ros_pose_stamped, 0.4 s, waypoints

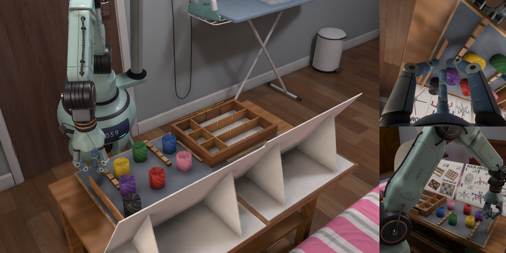R 403 -233 112, -1 0 -100, 2 100 0, 18, tips 0 -17 147, 15 9 147, -15 9 146. Base. Camera 1299 -524 869, -67 48 -56, 59 80 -1
pose: {position: {x: 0.4031, y: -0.2329, z: 0.1124}, orientation: {x: -0.010, y: -1.000, z: 0.000, w: 0.004}}
gripper: {position: 0.0183}
thumb: {thumb_x: 0.0000, thumb_y: -0.0170, thumb_z: 0.1471}
index: {index_x: 0.0150, index_y: 0.0085, index_z: 0.1466}
middle: {middle_x: -0.0148, middle_y: 0.0088, middle_z: 0.1465}
base: {forward: 0.0000, left: 0.0000, turn_left: 0.000}

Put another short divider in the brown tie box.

pose: {position: {x: 0.4079, y: -0.2356, z: 0.0481}, orientation: {x: 0.005, y: -1.000, z: 0.001, w: 0.004}}
gripper: {position: 0.0179}
thumb: {thumb_x: 0.0000, thumb_y: -0.0168, thumb_z: 0.1470}
index: {index_x: 0.0144, index_y: 0.0087, index_z: 0.1468}
middle: {middle_x: -0.0144, middle_y: 0.0086, middle_z: 0.1463}
